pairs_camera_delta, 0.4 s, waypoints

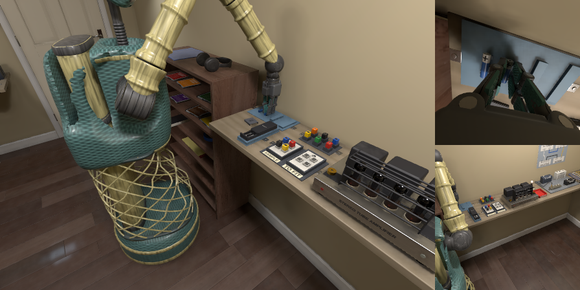R 266 -182 1153, 2 82 58, 56 47 -68, 15. Base. Camera 548, -2 -82 -58

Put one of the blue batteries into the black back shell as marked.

position x=-1 y=+3 z=+2 rotation rx=+0.3 ry=-0.8 rz=-0.1 grip=-3 | base forward=+0 left=+0 turn_left=+0.0
